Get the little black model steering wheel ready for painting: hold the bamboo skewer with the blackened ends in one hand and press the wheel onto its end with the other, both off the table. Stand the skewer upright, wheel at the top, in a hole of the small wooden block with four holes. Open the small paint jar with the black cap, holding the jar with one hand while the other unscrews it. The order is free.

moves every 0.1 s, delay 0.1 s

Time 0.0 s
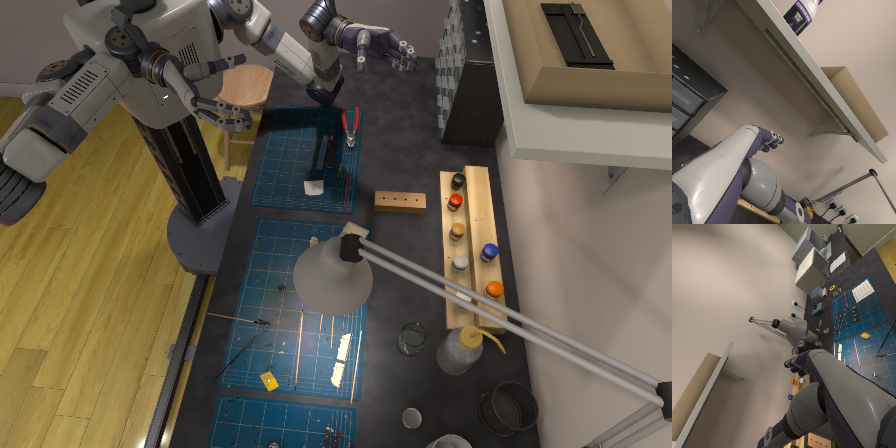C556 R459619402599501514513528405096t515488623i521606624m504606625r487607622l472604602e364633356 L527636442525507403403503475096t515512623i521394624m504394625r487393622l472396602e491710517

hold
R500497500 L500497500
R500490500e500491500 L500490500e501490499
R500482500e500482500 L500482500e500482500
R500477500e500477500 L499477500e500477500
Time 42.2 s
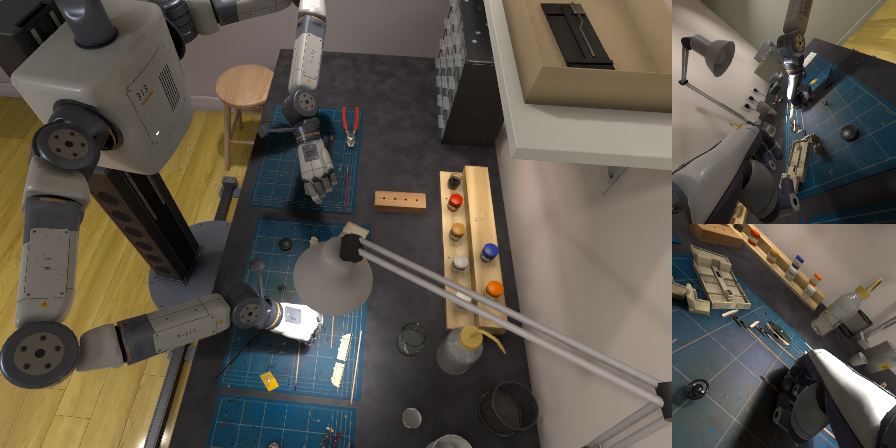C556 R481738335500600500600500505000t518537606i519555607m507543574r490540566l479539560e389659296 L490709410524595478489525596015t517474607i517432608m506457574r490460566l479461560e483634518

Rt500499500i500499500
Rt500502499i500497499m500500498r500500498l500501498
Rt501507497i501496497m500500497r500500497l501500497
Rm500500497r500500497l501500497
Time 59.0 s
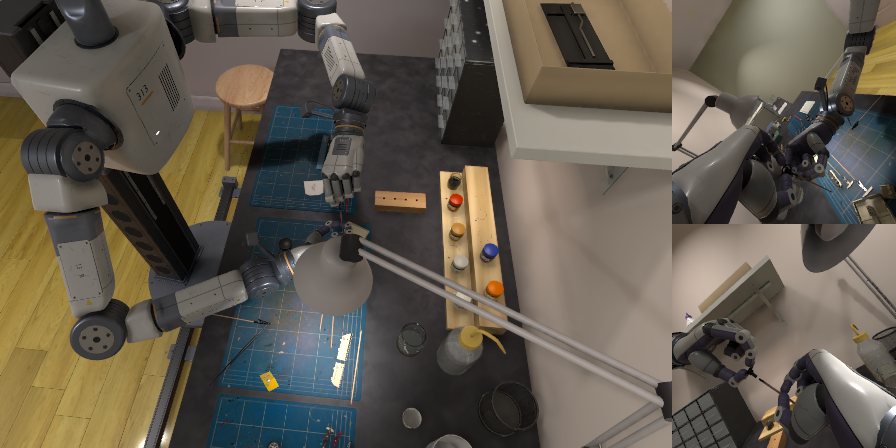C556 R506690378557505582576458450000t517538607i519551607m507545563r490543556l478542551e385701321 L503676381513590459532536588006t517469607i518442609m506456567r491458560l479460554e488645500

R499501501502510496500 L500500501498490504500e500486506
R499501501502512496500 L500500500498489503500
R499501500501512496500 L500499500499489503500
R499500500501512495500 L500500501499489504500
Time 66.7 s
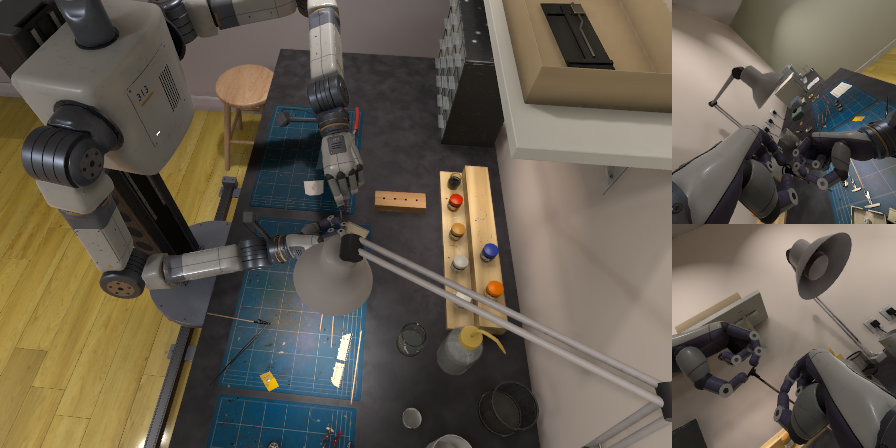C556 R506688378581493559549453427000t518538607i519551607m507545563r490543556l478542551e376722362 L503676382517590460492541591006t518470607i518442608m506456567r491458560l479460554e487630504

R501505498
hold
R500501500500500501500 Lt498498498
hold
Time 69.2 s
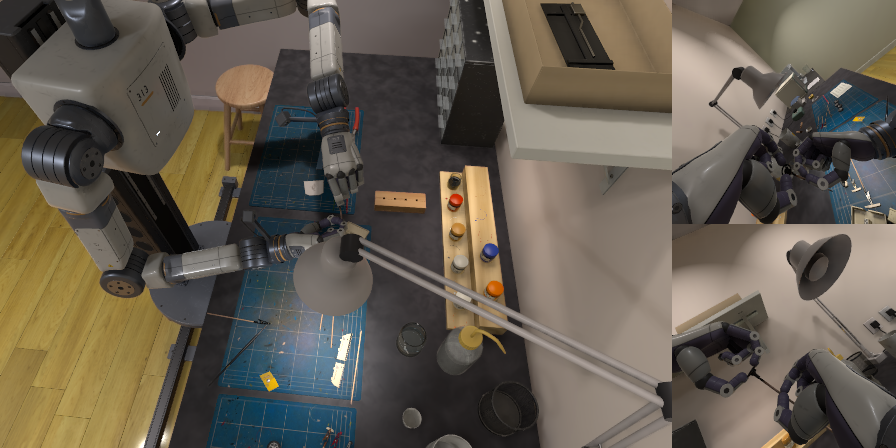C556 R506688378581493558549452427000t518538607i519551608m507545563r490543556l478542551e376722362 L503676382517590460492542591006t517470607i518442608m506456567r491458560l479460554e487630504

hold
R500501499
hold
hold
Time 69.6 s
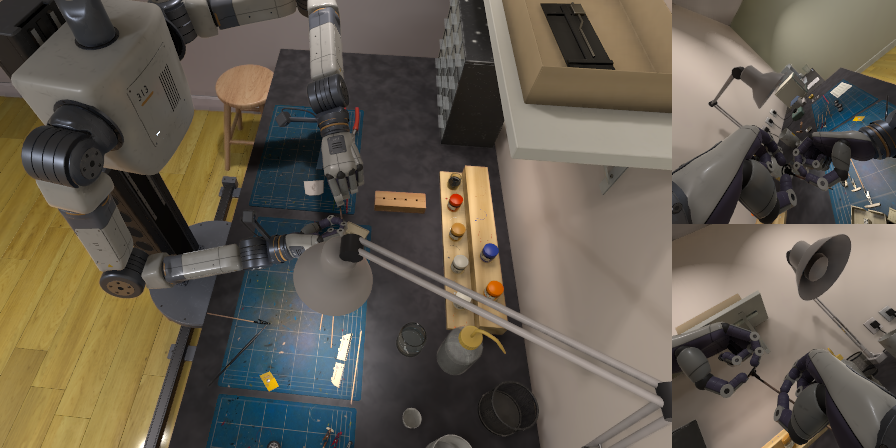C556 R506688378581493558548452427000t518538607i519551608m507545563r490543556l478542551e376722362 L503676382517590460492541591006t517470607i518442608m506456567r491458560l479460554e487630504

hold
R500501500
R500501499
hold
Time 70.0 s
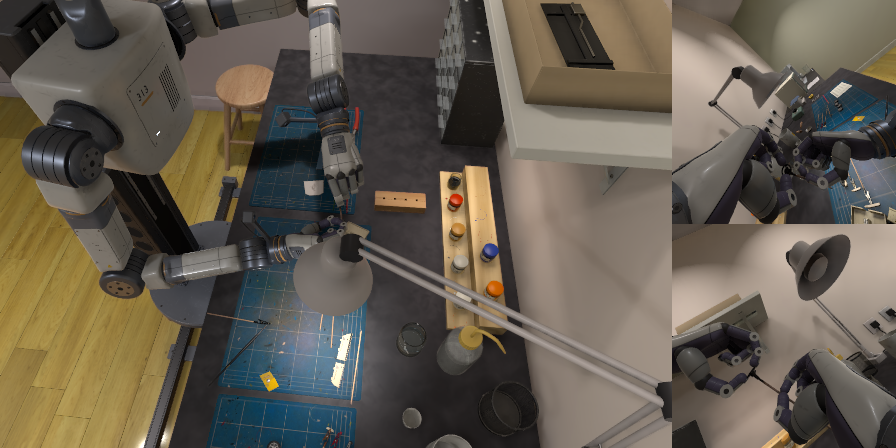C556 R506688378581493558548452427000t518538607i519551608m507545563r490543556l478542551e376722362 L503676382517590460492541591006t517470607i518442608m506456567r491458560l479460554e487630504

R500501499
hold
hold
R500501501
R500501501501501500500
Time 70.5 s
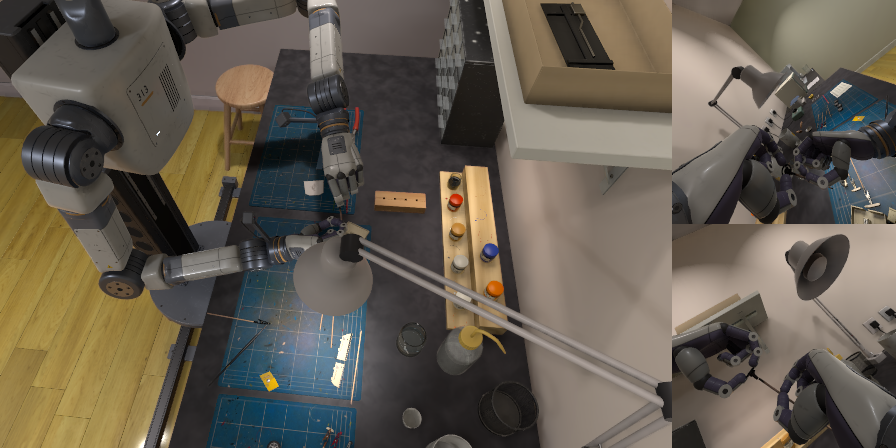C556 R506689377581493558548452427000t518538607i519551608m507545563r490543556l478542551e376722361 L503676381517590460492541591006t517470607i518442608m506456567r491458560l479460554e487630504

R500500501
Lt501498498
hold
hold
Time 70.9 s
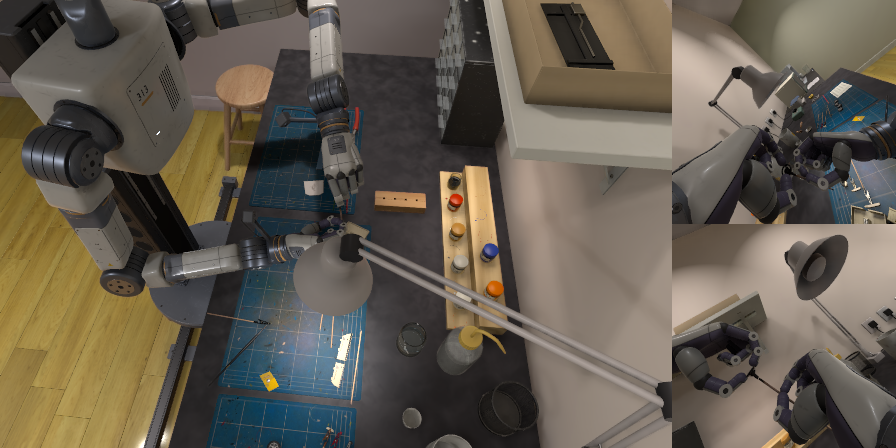C556 R506689378582492557548453426000t518538607i519551608m507545563r490543556l478542551e376722363 L503676382517590460492541591006t517470607i518442608m506456567r491458560l479460554e487630504

R500500500500501499500
hold
hold
hold
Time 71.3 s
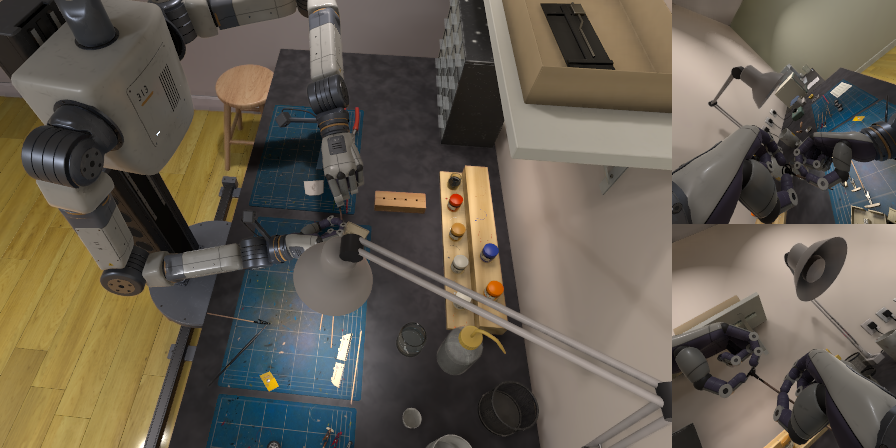C556 R506689378582492557547452425000t518538607i519551608m507545563r490543556l478542551e376722364 L503676382517590460492541591006t518470607i518442608m506456567r491458560l479460554e487630504

R500499500t500507496i501495497
R499497501
hold
hold
hold
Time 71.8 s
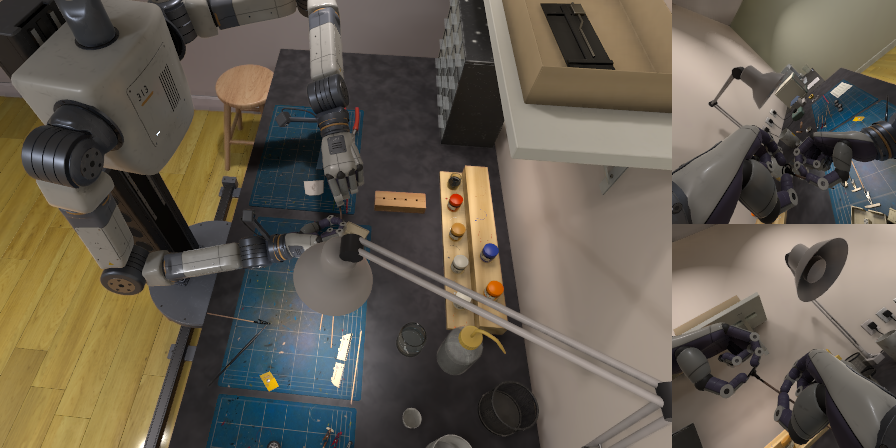C556 R505688378582492557547453425000t517538607i519551608m507545563r490543556l478542551e376722364 L503676382517590460492542591006t518470607i518442608m506456567r491458560l479460554e487630504

R501501500
R501502499
hold
hold
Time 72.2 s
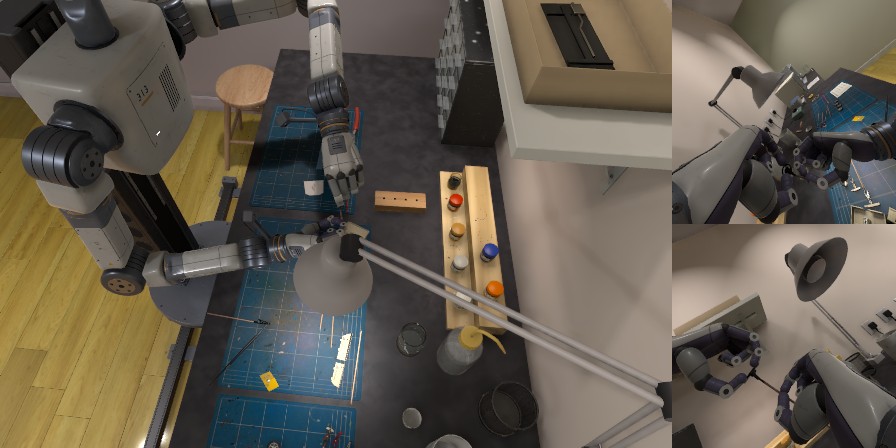C556 R506688378582492557547452425000t517538606i519552608m507545563r490543556l478542551e376722364 L503676382517590460492541591006t518470607i518442609m506456567r491458560l479460554e487630504

R500501500
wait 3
R499500500500501500500
hold
R499500500500501500500
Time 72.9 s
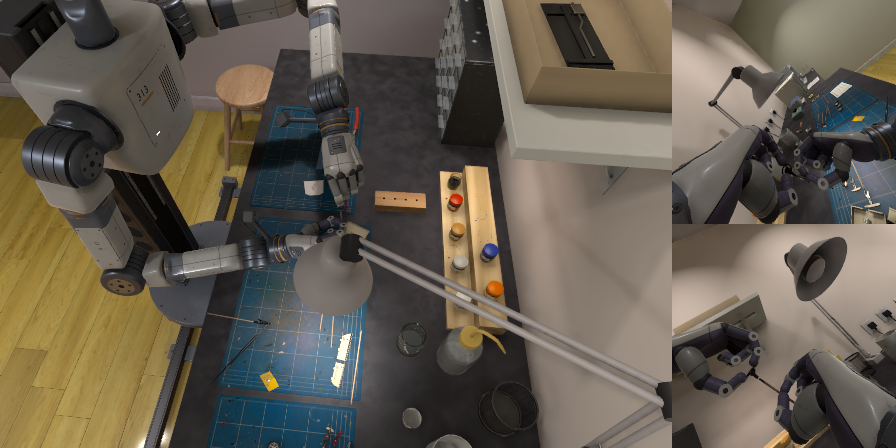C556 R506689378582492556546452425000t517538606i519551608m507545563r490543556l478542551e376722364 L503676381517590460492541591006t518470607i518442609m506456567r491458560l479460554e487630504

hold
hold
hold
R500498501
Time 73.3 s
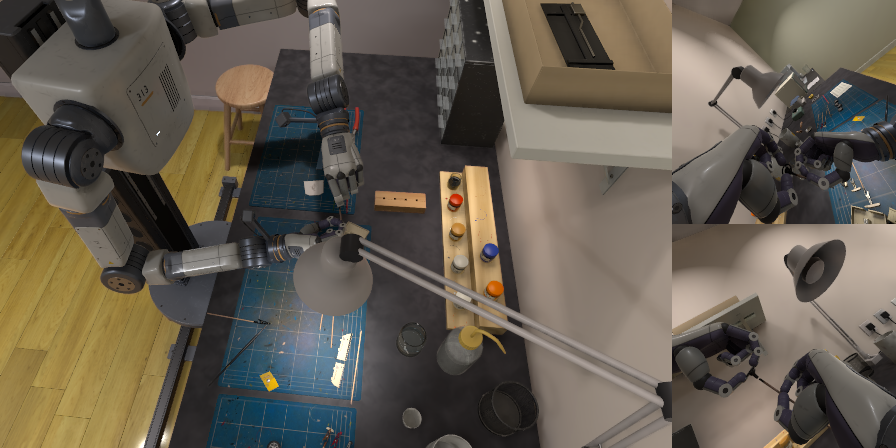C556 R505689377583492556546452425000t517538606i519551608m507545563r490543556l478542551e376722365 L503676381517590460492541591006t518470607i518442609m506456567r491458560l479460554e487630504

R500497501
hold
hold
hold
R500500501502500499500
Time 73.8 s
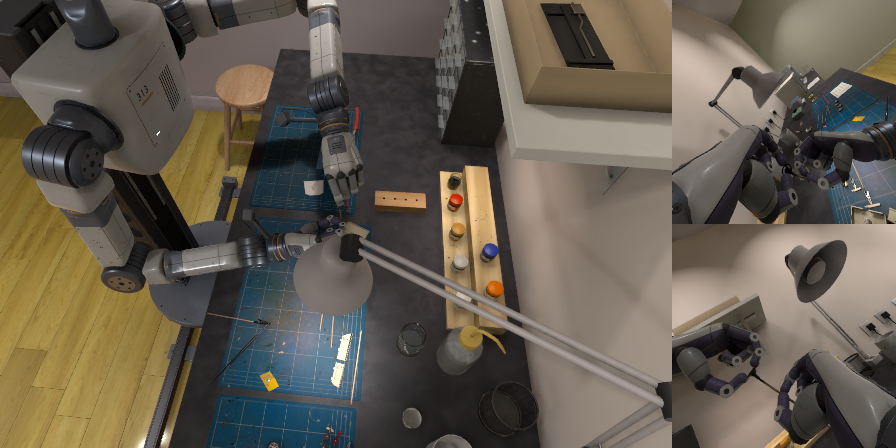C556 R505688378583492556546452425000t517538606i519551608m507545563r490543556l478542551e376722366 L503676382517590460492542591006t518470607i518442608m506456567r491458560l479460554e487630504

R500500502505499499500
R500500503506499500500 Lt498498499i501506497
R500500502505499500500
R500499502503500500500
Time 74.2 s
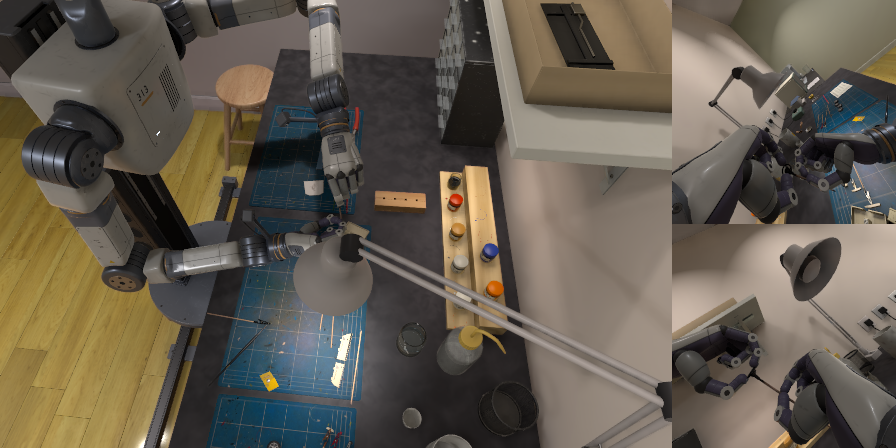C556 R505688378582488556546456423000t517538606i519552608m507545563r490543556l478542551e376723367 L503676382517590460492542591006t518470607i518442608m506456567r491458560l479460554e487630504

R500498501
hold
hold
hold
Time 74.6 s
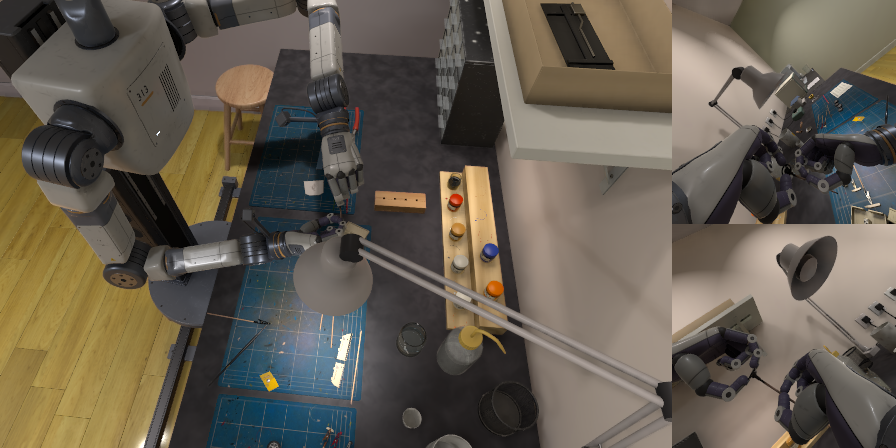C556 R505688379582487555546458422000t517539606i519552608m507545563r490543556l478542551e376723368 L503676382517590460492542591006t516470607i518442608m506456567r491458560l479460554e487630504

R500502499t502506497i502494496
R500505499
R500505499
Rt501506497i499493495
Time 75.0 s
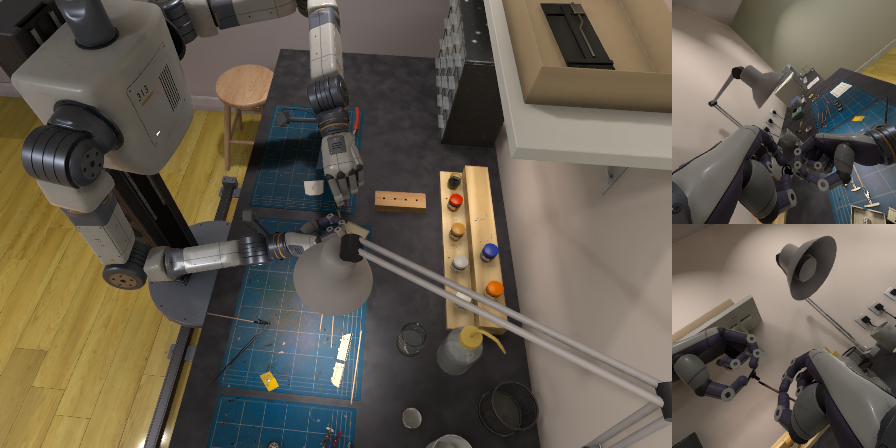C556 R505689378582487555546458422000t518539606i522551608m507545563r490543556l478542551e376723367 L503676382517590460492541591006t516470607i518442608m506456567r491458560l479460554e487630504

hold
hold
R499502497
R499504492
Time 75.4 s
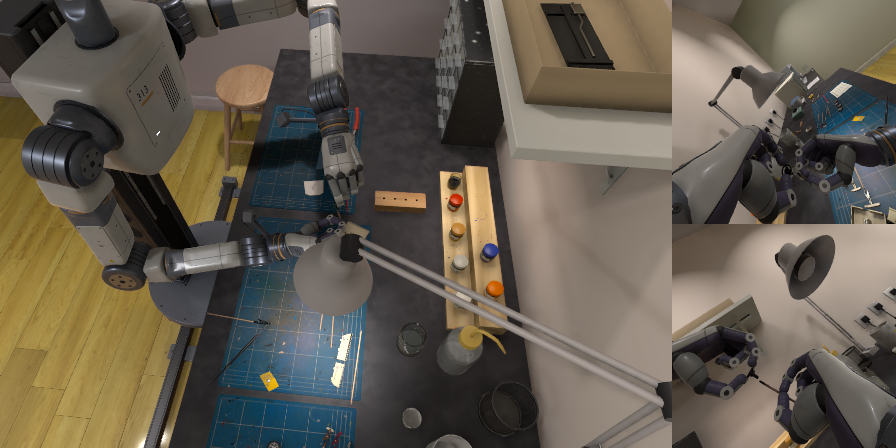C556 R505689378582487555546458422000t518539607i520551608m507545563r490543556l478542551e375723367 L503676382517590460492541591006t516470607i518442608m506456567r491458560l479460554e487630504

R497505484499499502500
R494505476497499504500
R490505466494499507500
R488504459491498509500 Lt501498498
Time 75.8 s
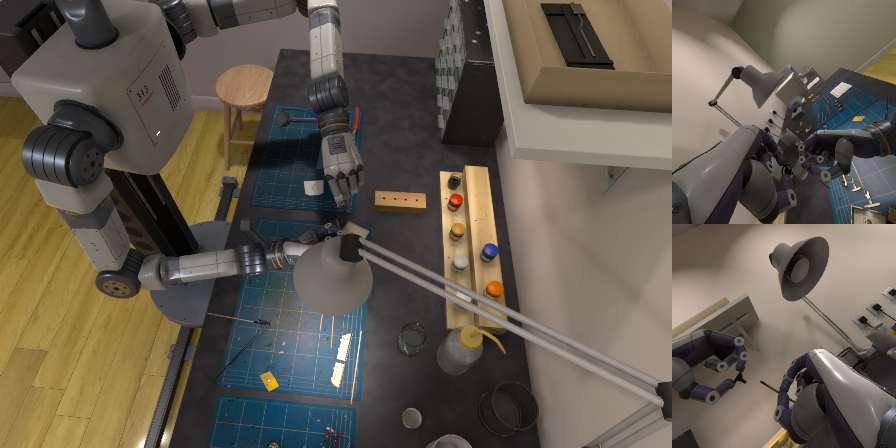C556 R504691372582490556548458423000t518538607i520551608m507545563r490543556l478542551e373721360 L503676382517590460492542591006t516470607i518442608m506456567r491458560l479460554e487630504

R487502455489498511500
R486500452488498513500
R486501457488497514500
R487503463487497514500
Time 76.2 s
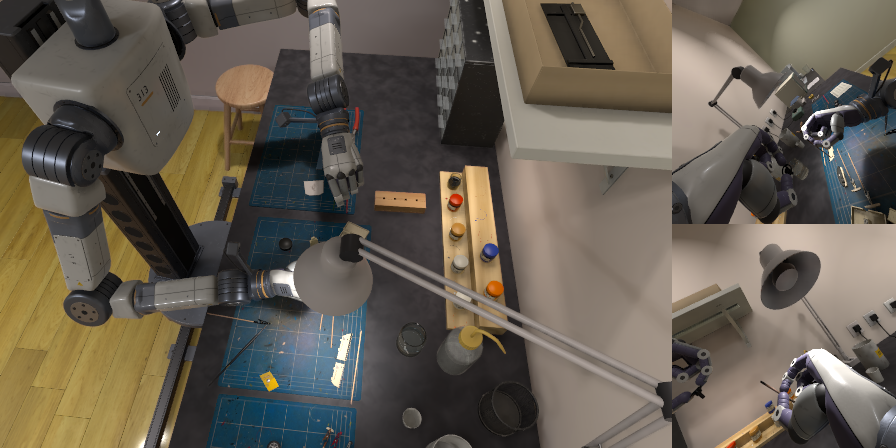C556 R499693354580512558557455431000t518538607i520551608m507545563r490543556l478542551e366713340 L503676381517590460492542591006t518470607i518442608m506456567r491458560l479460554e487630504

R489506471487497513500
R491510480487497513500
R493514489487497514500
R494516495487498514500e498479482
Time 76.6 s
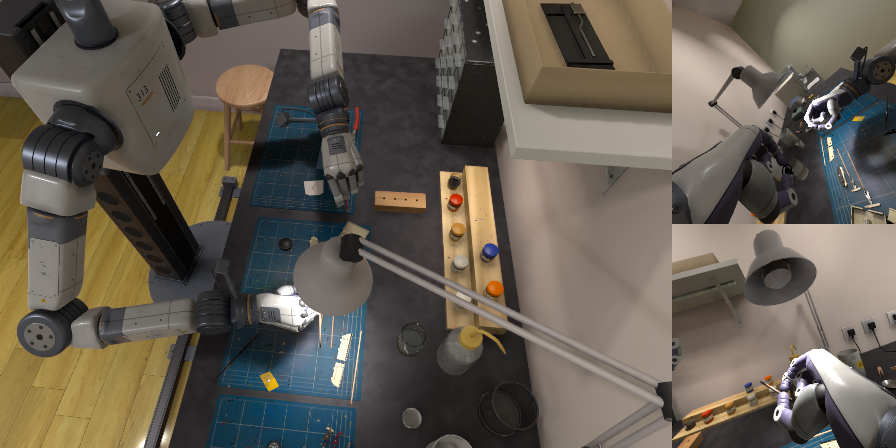C556 R494697341573538557569456442000t518538607i520551608m507545563r490543556l478542551e361699321 L503676381517590460492542591006t518470607i518442608m506456567r491458560l479460554e487630504

R494518498487498514500e500482485
R494518499487497514500e502484486
R494518498487497514500
R495517498487497514500
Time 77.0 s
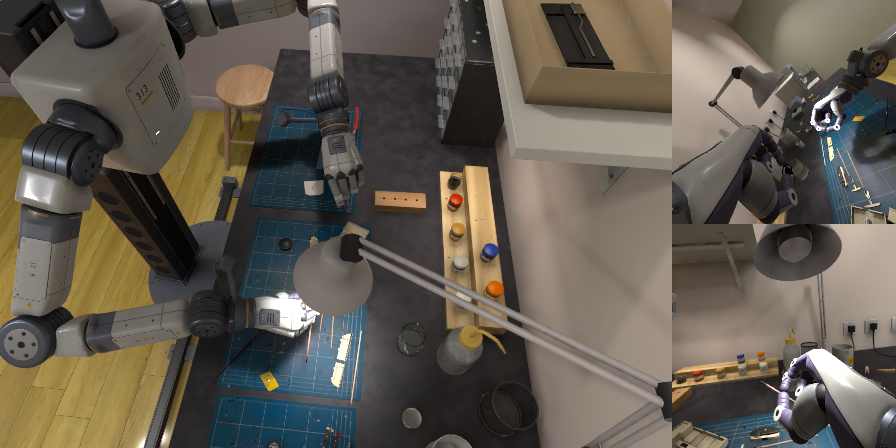C556 R491705339561562550579461453000t518538607i520551608m507545563r490543556l478542551e361691314 L503676382517590460492541591006t518470607i518442608m506456567r491458560l479460554e487630504

R495518499487497514500
R495517498487497514500
R494516498488497514500
R495516499488497514500
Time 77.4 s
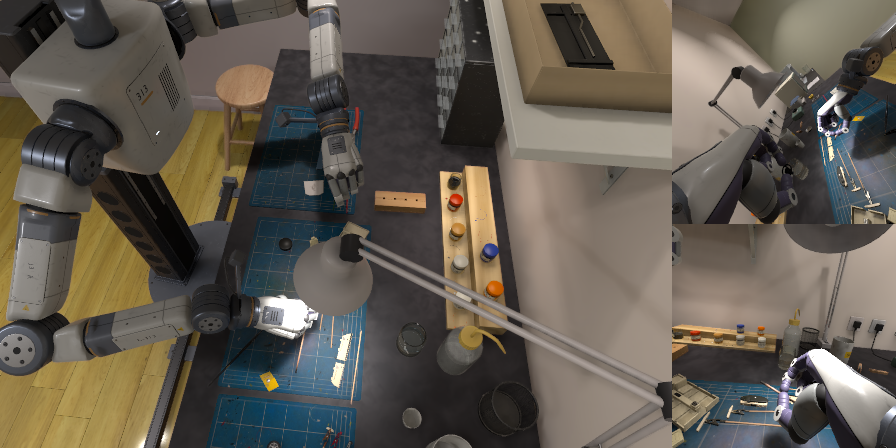C556 R488713338544581539588469463000t518538607i520551608m507545563r490543556l478542551e364686309 L503676381517590460492541591006t518470607i518442608m506456567r491458560l479460554e487630504

R495517499487497514500
R495517499487497514500
R495517499487497513500
R495517499487497513500
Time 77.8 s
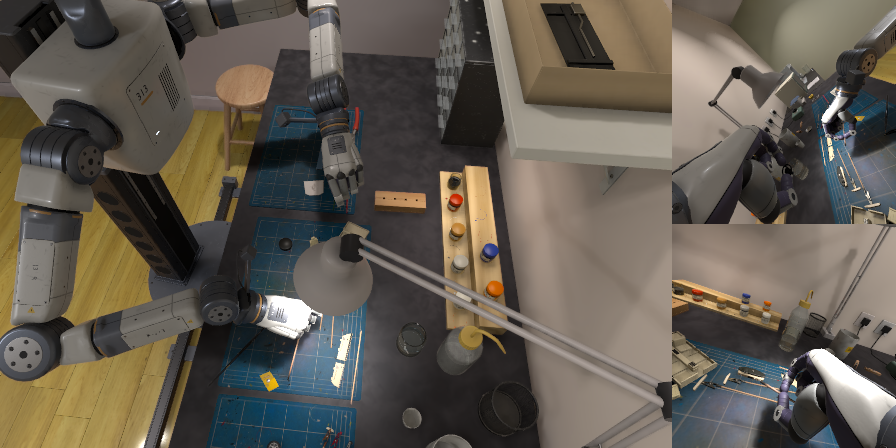C556 R485721337525594524594482472000t518538607i520551608m507545563r490543556l478542551e370683306 L503676381517590460492541591006t518470607i518442608m506456567r491458560l479460554e487630504

R495517499488497513500
R496516500489498512500
R497516500491498510500
R498516500493498507500t502507497
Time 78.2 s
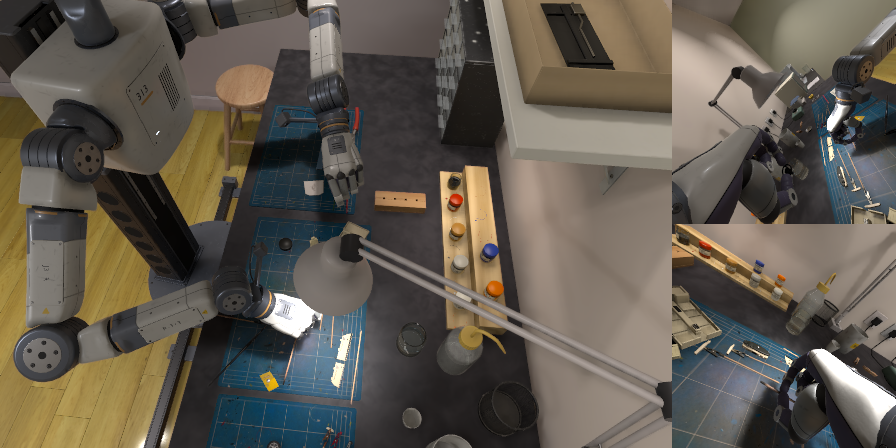C556 R482728336507599508597495478000t518538607i520551608m507545563r490543556l478542551e377685307 L503676381517590460492541591006t518470607i518442608m506456567r491458560l479460554e487630504

R498515500496499504500
R499514500
R500512499
R500510500
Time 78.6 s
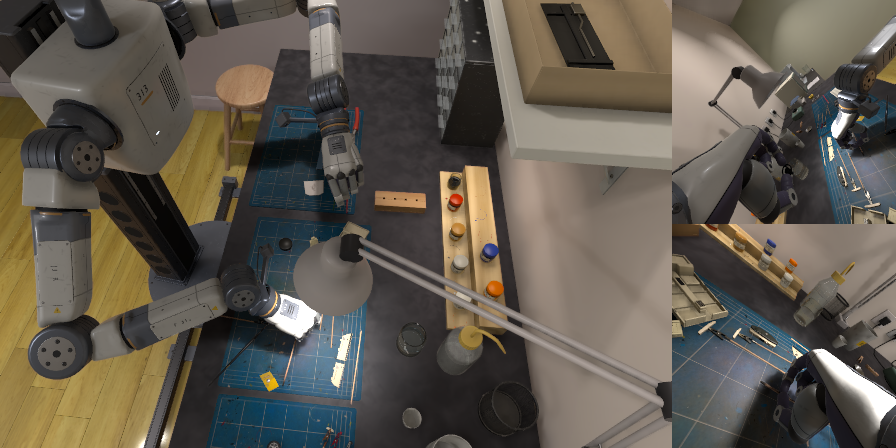C556 R481734335500600501598500479000t518538607i520551608m507545563r490543556l478542551e379687308 L503676381517590460492541591006t518470607i518442608m506456567r491458560l479460554e487630504

R500507501
R500505500
hold
hold
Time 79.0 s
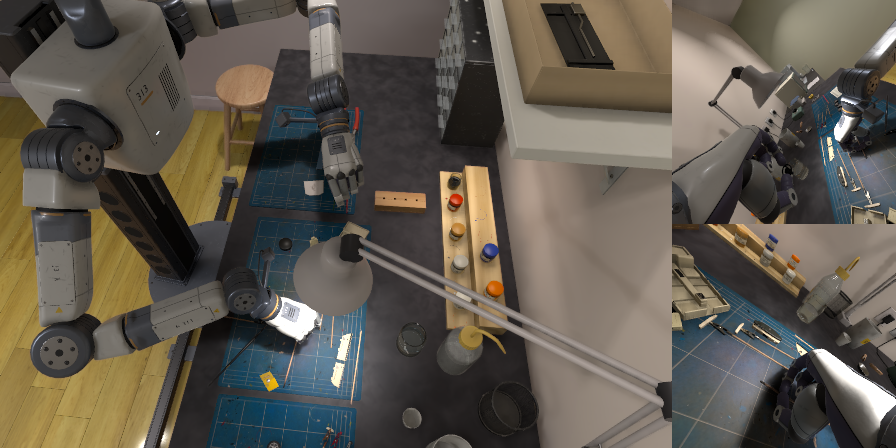C556 R481738335500600501598500479000t518538607i520551608m507545563r490543556l478542551e379689309 L503676381517590460492541591006t518470607i518442608m506456567r491458560l479460554e487630504

hold
Rt501504498i500497498
Rt499500500i500499500
Rt500498500i500502500
Rt500495500i500504500
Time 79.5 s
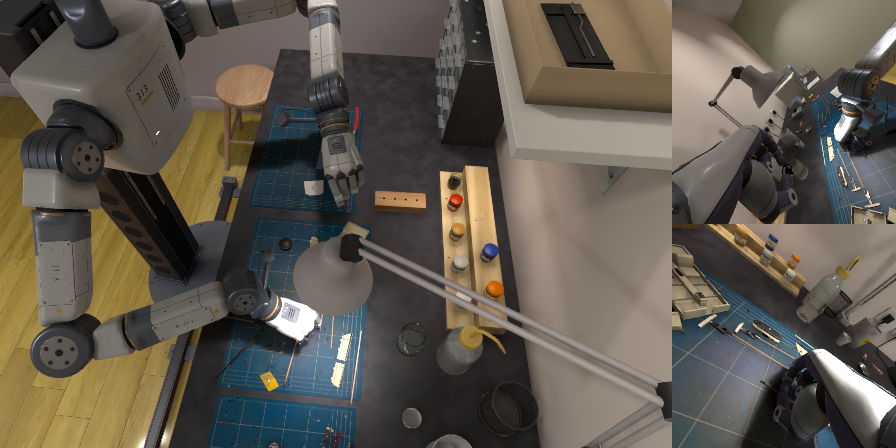C556 R481738335500600501598500479000t518538607i520551608m507545563r490543556l478542551e379689309 L503676381517590460492541591006t518470607i518442608m506456567r491458560l479460554e487630504

Rt500492500i499510500m500499503r500499502l500499501
Rt500495500m500499507r500500504l501497503 Lt499498497
Ri499506500m500498507r500499504l500499504
Ri499502500m499499507l500499503
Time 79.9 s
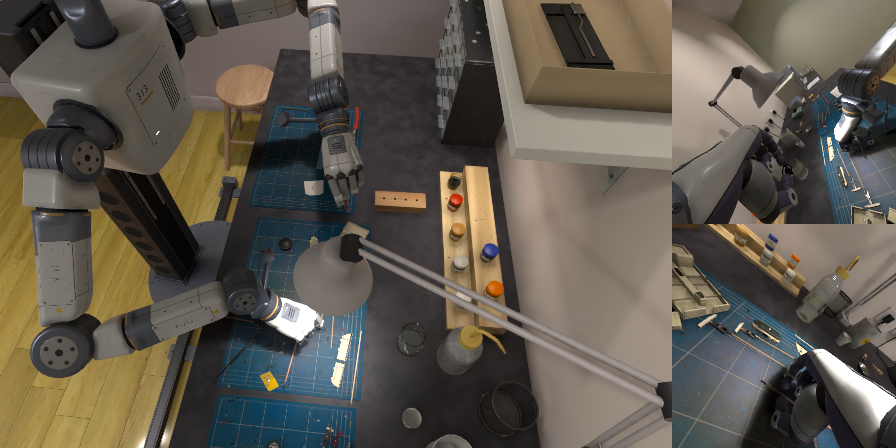C556 R481738335500600501598500479005t518532607i520559608m507544566r490542558l478541552e379689309 L503676381517590460492541591006t518470607i518442608m506456567r491458560l479460554e487630504

Ri499501500m499500505r500497504l500501504
Rr500498504l501499504
Rr500499504l501499504
Rm500500501r500500502
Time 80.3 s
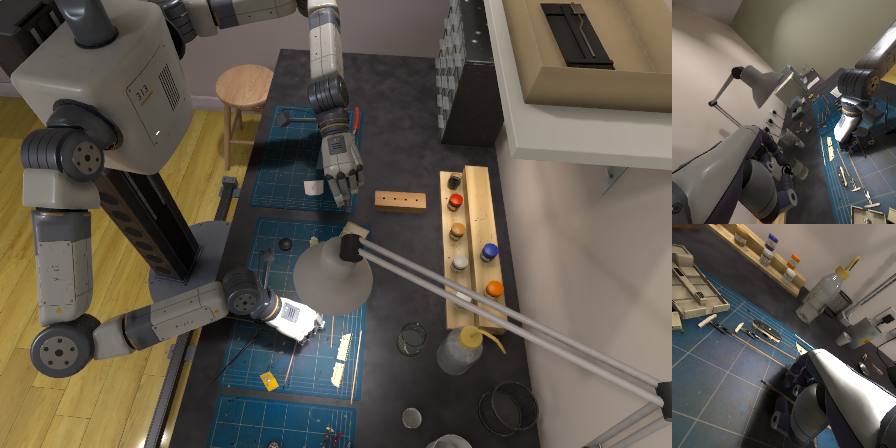C556 R481738335500600501598500479006t518532607i518562608m506543573r490540563l478540557e379689309 L503676381517590460492541591006t517470606i518442609m506456567r491458560l479460554e487630504

Rr500500502
hold
R500498500
R500496500500499500500
R500495500500496500500
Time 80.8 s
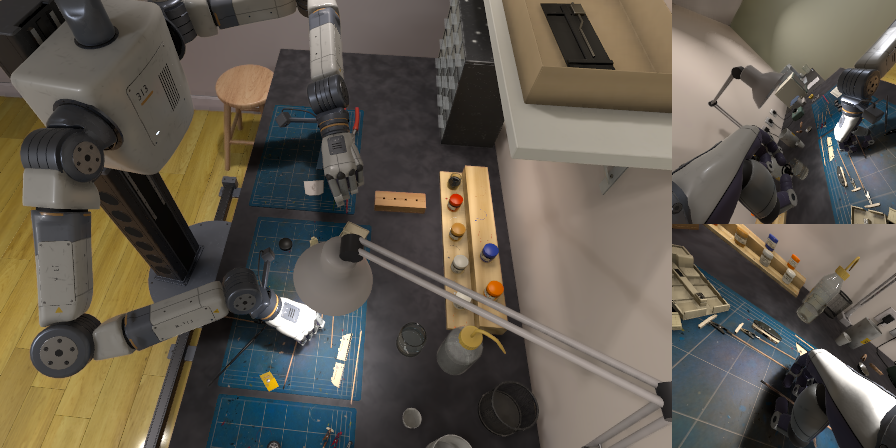C556 R481737335500600501598500480006t518532607i518562608m506543574r490540566l479539559e379688309 L503676381517590460492541591006t517470606i518442609m506456567r491458560l479460554e487630504

R500494499500493500500
R500493499500490500500
R500494498499489500500
R500495499499488500500
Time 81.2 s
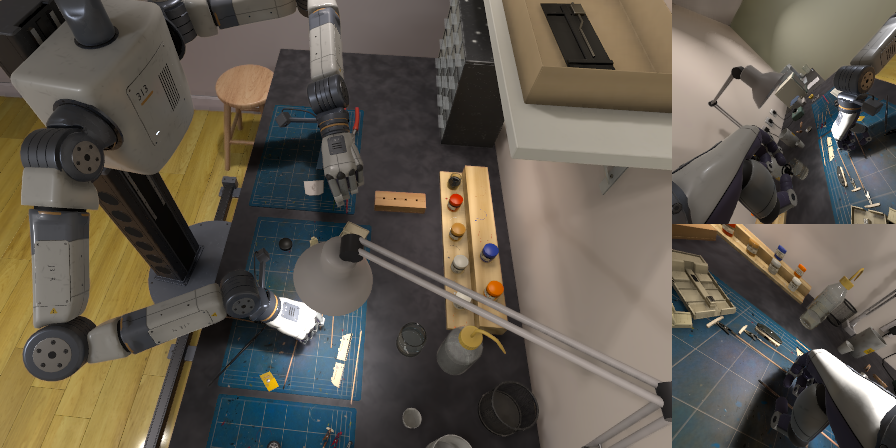C556 R481735335500600501600500491006t518532607i518562608m506543574r490540566l479539559e379685307 L503676381517590460492541591006t517470606i518442609m506456567r491458560l479460554e487630504

R500497499500490500500
R500497499500493500500
R500498499500496500500
hold
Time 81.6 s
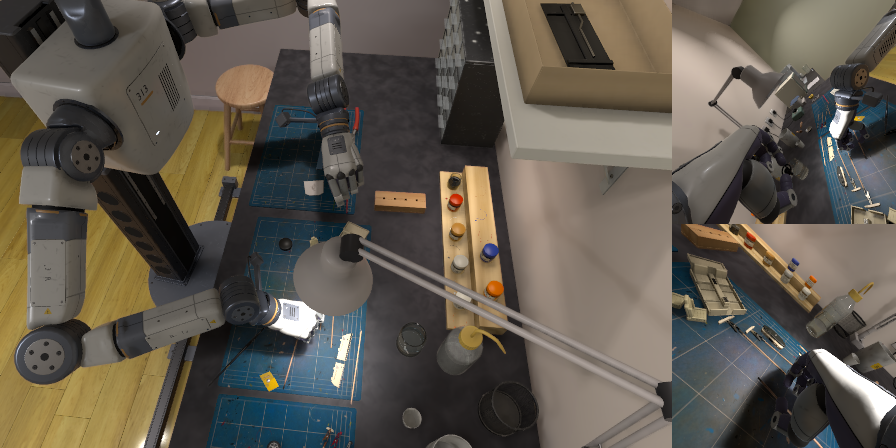C556 R481733334500600500600500504006t518532607i518562608m506543574r490540566l479539559e379681305 L503676381517590460492541591006t517470606i518442609m506456567r491458560l479460554e487630504

hold
R500502500500502500500
R500503500500505500500
R499505500500507500500
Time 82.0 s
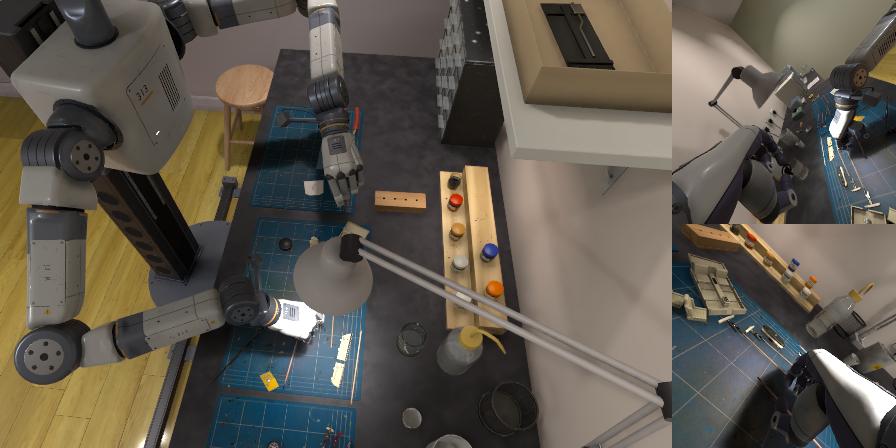C556 R481734334500600500600500502006t518532607i518562608m506543574r490540566l479539559e379681304 L503676381517590460492541591006t517470606i518442609m506456567r491458560l479460554e487630504

R499507500500509500500
R500508499500509500500
R500508500500508500500
R500508499500505500500 Lt499498499i501507496
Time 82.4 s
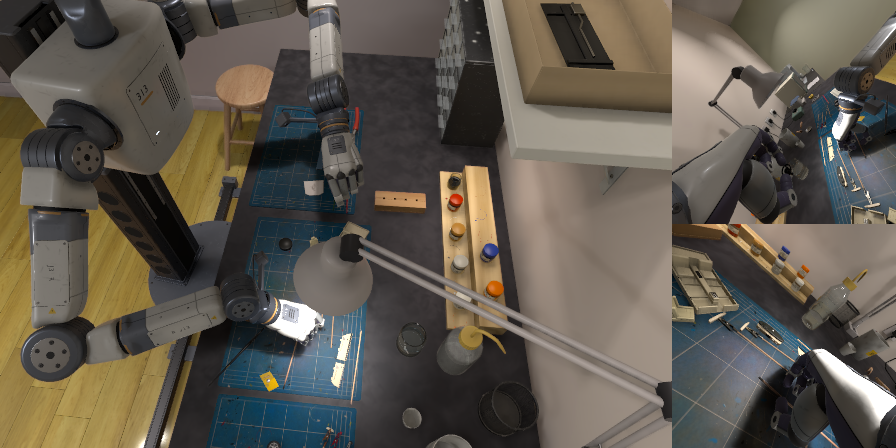C556 R481737334500600500600500490006t518532607i518562608m506543574r490540566l479539559e379685307 L503676381517590460492541591006t517470606i518442609m506456567r491458560l479460554e487630504

R500506500500502500500
R500504500
hold
Ri499500500
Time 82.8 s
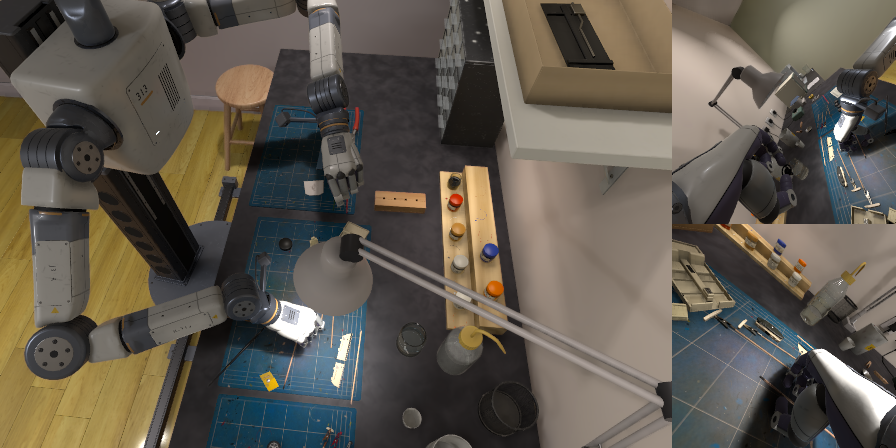C556 R481738334500600500599500487006t518532607i518562608m506543574r490540566l479539559e378687308 L503676382517590460492541591006t517470607i518442608m506456567r491458560l479460554e487630504

R500503500
hold
Rt500501500
Rt500505500i500496501
hold
Ri501495500
Ri501495500
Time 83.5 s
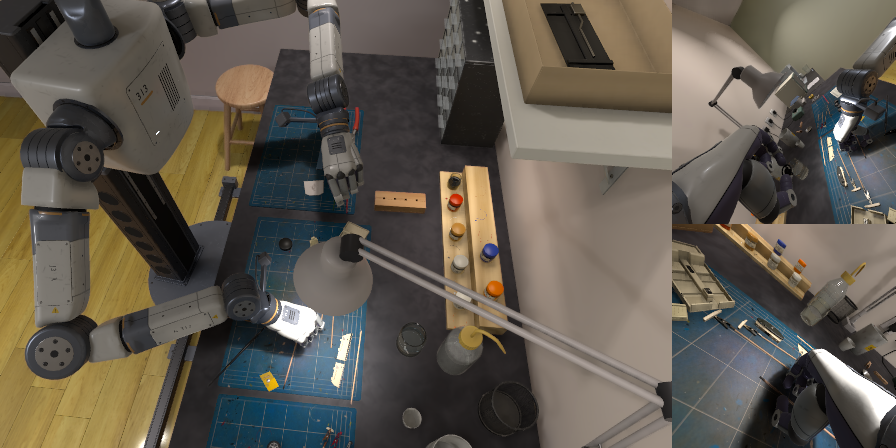C556 R481738334501600500599499487002t518535606i518560608m506543574r490540566l479539559e379687308 L503676382517590460492541591006t517470607i518442608m506456567r491458560l479460554e487630504

Rt500501500i501495500
Rt500501500i500496501
Rt500496500i500496500
Rt500498500i499500500
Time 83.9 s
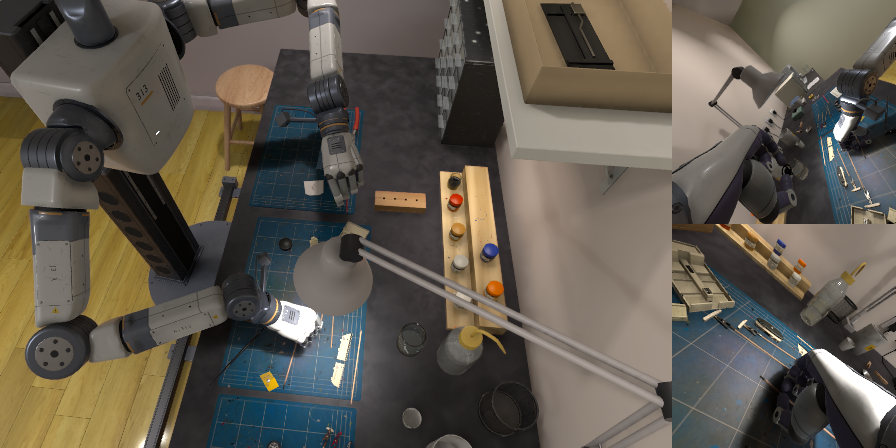C556 R481738334501600500599499487000t518537606i519555607m506543574r490540566l479539559e379687308 L503676382517590460492541591006t517470607i518442608m506456567r491458560l479460554e487630504

Rt500502499i500498499m500500499r500500499l500500499
Rt501506498i501496498m500500497r500500497l501500498
Rt501506497i501495498l501500497
R499502500t501505497i501496498m500500497r500500497
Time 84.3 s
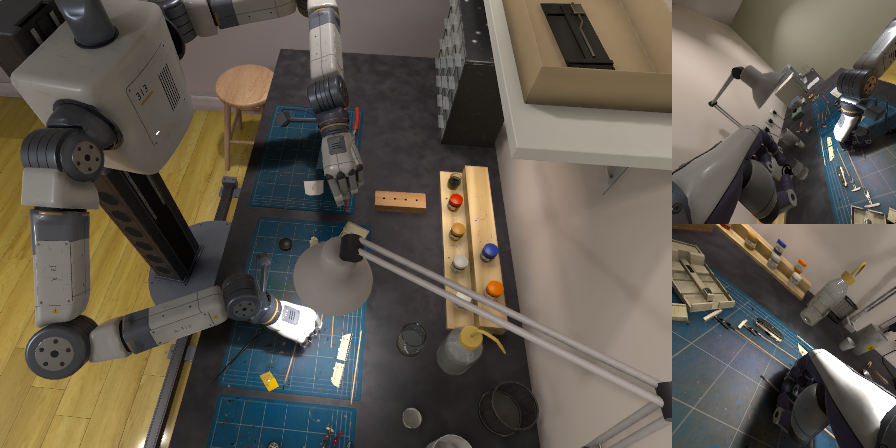C556 R481739334500600500599500487000t518538605i519552606m506543572r490540564l479539558e378687308 L503676382517590460492541591006t517470607i518442608m506456567r491458560l479460554e487630504

Rt500505498m500500497r500500497l501500497
Rm500500497r500500497
Ri500496499m500500497r500500497l500501498
Rm500500497r500501497l500500498
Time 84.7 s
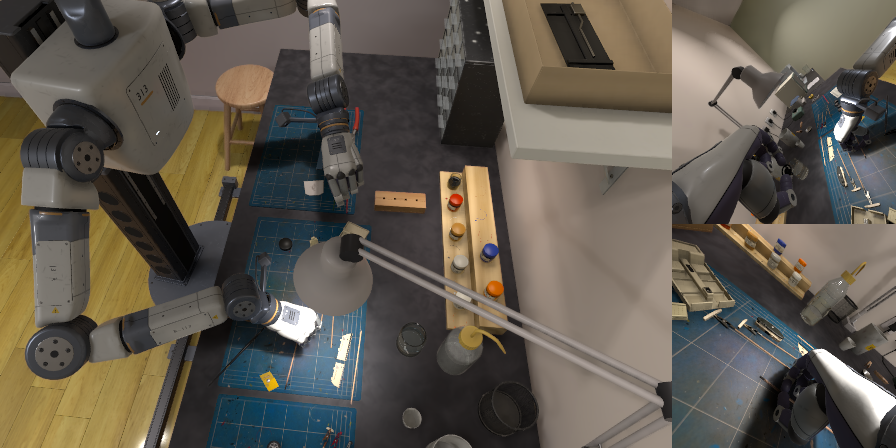C556 R481739334500600500599500487000t518538605i520552606m506543569r490540561l479539555e378687308 L503676382517590460492541591006t517470607i518442608m506456567r491458560l479460554e487630504

R499501500
R499500500t500506497i501495498m500500497r500501498l500501498
R499496500
R500491500
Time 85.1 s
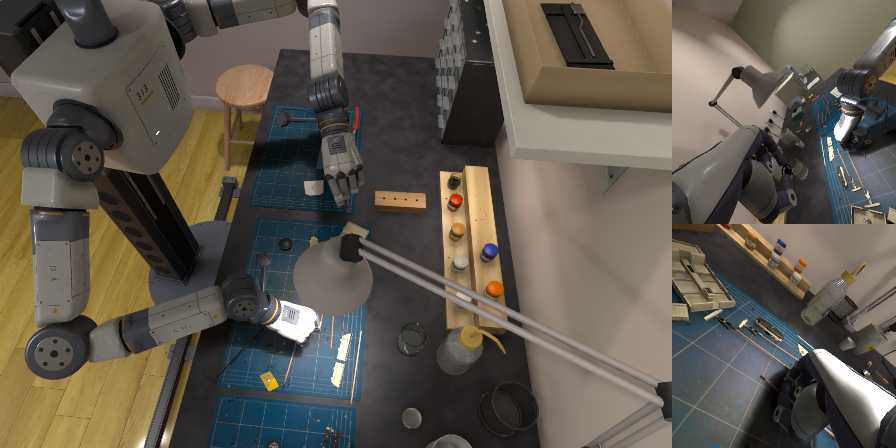C556 R481738334500600500599500487000t518538606i519552607m506543566r490540558l479539553e378687308 L503676382517590460492541591006t517470607i518442608m506456567r491458560l479460554e487630504

R501484500501500499500m500501498r500501499l500501499
R501481500502501498500
R502478500504501496500
R503477501506502493500i501495497m500501500r499501499l500501499
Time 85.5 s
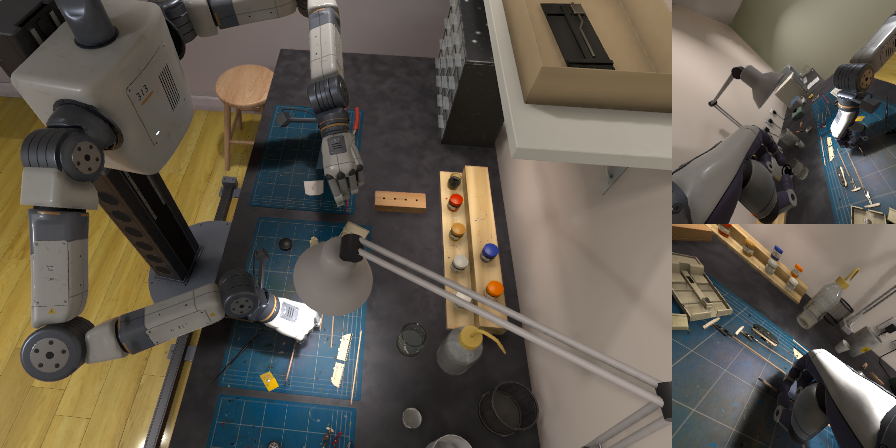C556 R481733334501600502599499487000t518538606i519552607m506544563r490541557l478541552e378684306 L503676382517590460492541591006t517470607i518442608m506456567r491458560l479460554e487630504

R503479501509503490500
R504482502511503488500
R505483502513504487500
R505483502513504487500
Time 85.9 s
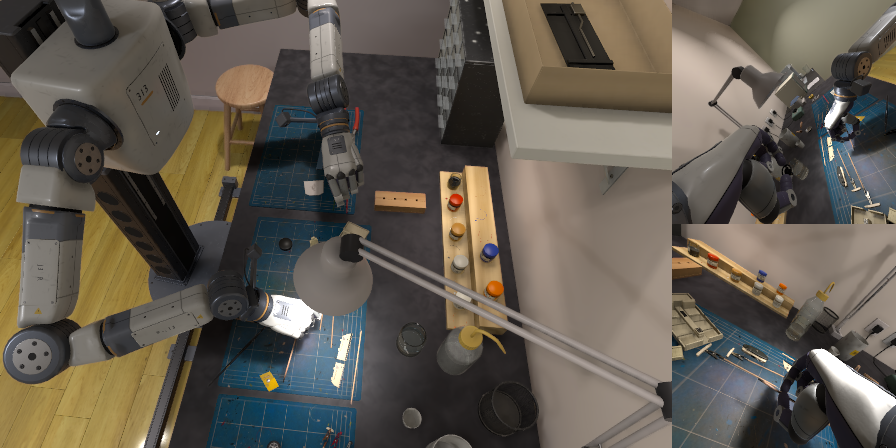C556 R483724335515598513598488482000t518539606i520552607m506545563r490542556l478542551e373681305 L503676381517590460492542591006t517470607i518442608m506456567r491458560l479460554e487630504

R505483502513504487500
R505484502513504487500e486501503
R505484502513504487500
R505483502512504486500
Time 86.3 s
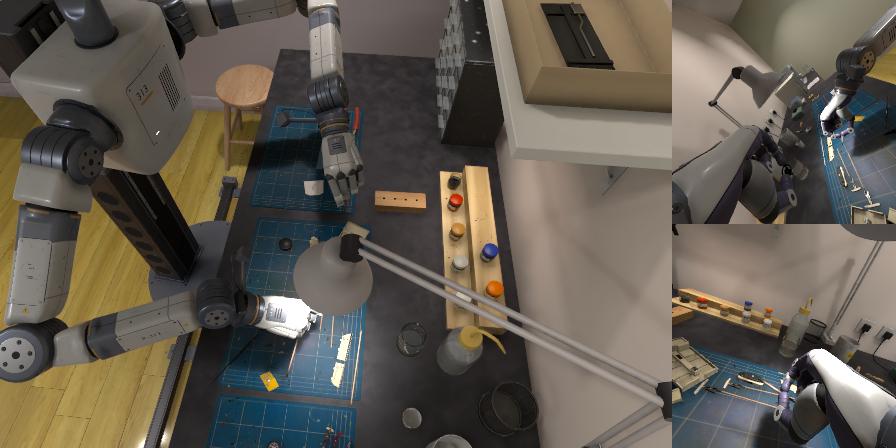C556 R486716337533589530593474473000t518539606i520552607m506545563r490542556l478542551e367681305 L503676381517590460492542591006t517470607i518442608m506456567r491458560l479460554e487630504

R505484503512504486500
R506484503513504487500 Lt501498498
R506484502513504487500
R506484503513504487500
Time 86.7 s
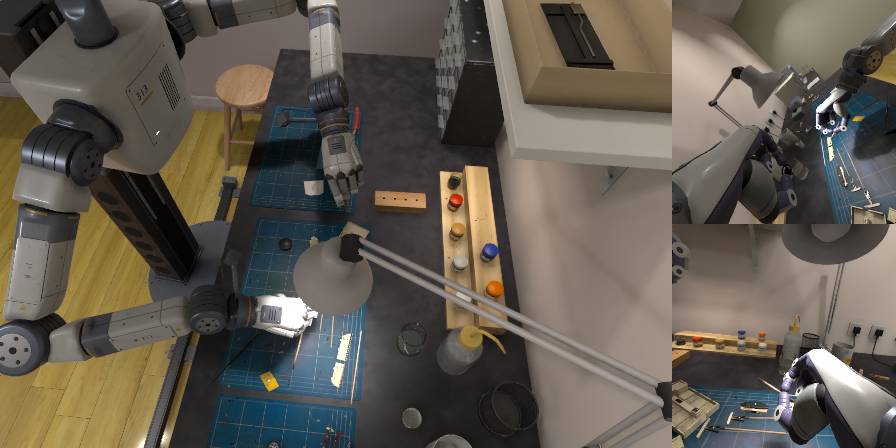C556 R489709338552574543585463462000t518539606i520552607m506545563r490542556l478542551e362686310 L503676381517590460492542591006t517470607i518442608m506456567r491458560l479460554e487630504

R505484503513504487500
R506483503513504486500
R506484505513505486500
R507487508512505487500
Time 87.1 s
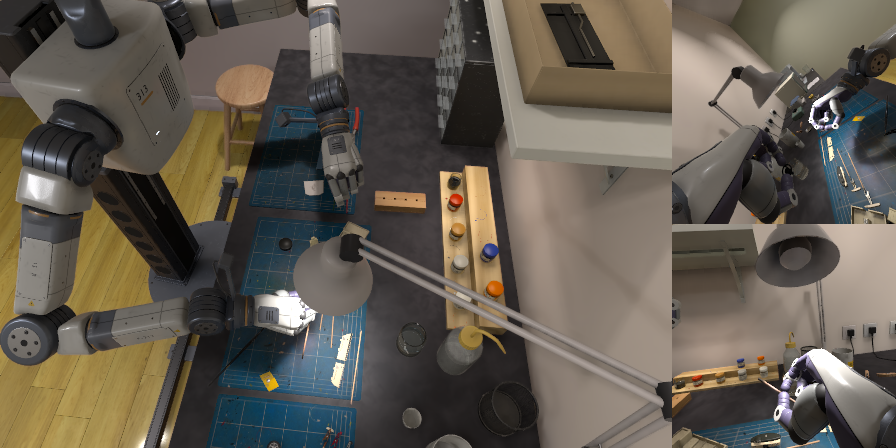C556 R492701340567554552574456449000t518539606i520552607m506545563r490542556l478542551e360695317 L503676381517590460492541591006t518470607i518442608m506456567r491458560l479460554e487630504

R509490516512504487500
R512493524513504487500
R514498534513504487500
R516501540512504487500
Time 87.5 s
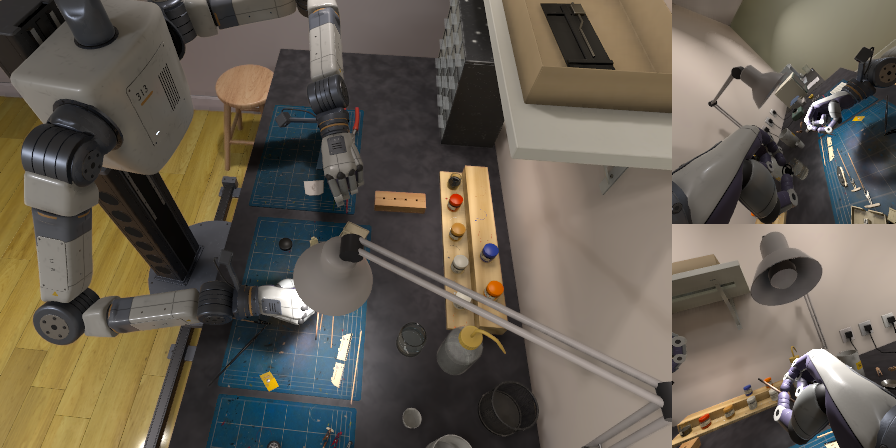C556 R496695346578530555562454437000t518539606i520552607m506545563r490542556l478542551e363708333 L503676381517590460492541591006t518470607i518442608m506456567r491458560l479460554e487630504

R517502544512504487500
R516502544511504487500
R514500541510503490500
R512497535507502493500
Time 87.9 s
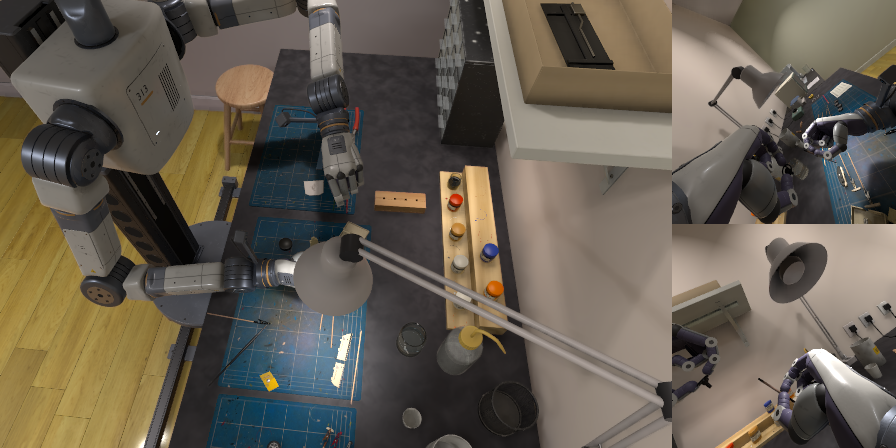C556 R502695364585505553550456425000t518539606i520552607m506545563r490542556l478542551e370720359 L503676382517590460492541591006t518470607i518442608m506456567r491458560l479460554e487630504

R508495526504501495500
R505494517
R502495510501500500500t501505498r500501500
R501496506
